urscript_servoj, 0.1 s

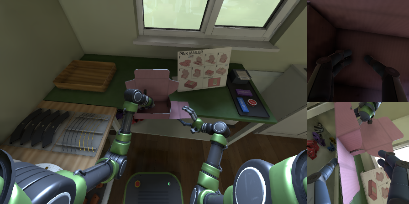R joints 27 -9 114 53 -96 -59, 504 -188 44, 67 74 3, 15 -17 97, 95, tips 0 -57 146, 12 56 147, -12 55 147. L joints -15 14 110 29 -94 111, 575 51 22, 34 7 -94, 5 -100 -6, 29, tips 0 24 146, 12 -23 147, -12 -22 146. Torso joints 448. Base. Head 0 52. Camera 105 -1 687, 61 0 -79, 0 -100 0
servoj([0.4712, -0.1523, 1.9883, 0.9227, -1.6729, -1.0249]) # right
rq_move(62) # right
set_thumb([0.000, -0.057, 0.146]) # right
set_index([0.012, 0.056, 0.147]) # right
set_middle([-0.012, 0.055, 0.147]) # right
servoj([-0.2691, 0.2445, 1.9219, 0.5092, -1.6343, 1.9316]) # left
rq_move(196) # left
set_thumb([0.000, 0.024, 0.146]) # left
set_index([0.012, -0.023, 0.147]) # left
set_middle([-0.012, -0.022, 0.146]) # left
set_torso([0.448])
set_base([0.000, 0.000, 0.0000])
set_head([0.0009, 0.9090])

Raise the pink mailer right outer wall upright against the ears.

servoj([0.4304, -0.1273, 2.0921, 0.9220, -1.7187, -0.8708]) # right
servoj([-0.2653, 0.2370, 1.9094, 0.5169, -1.6178, 1.9178]) # left
rq_move(186) # left
set_thumb([0.000, 0.027, 0.147]) # left
set_middle([-0.012, -0.026, 0.148]) # left
